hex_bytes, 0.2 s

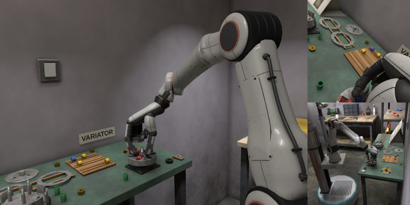R -59 298 816, -2 98 -21, -97 3 24, 15, tips 29 40 178, 31 89 176, 9 62 105, -14 56 94, -30 54 88. Camera 370, 0 14 99, 100 3 0

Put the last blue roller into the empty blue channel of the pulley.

7FE8077EF7FC80381CF047FF8227FC800800800800800800800800800800800800
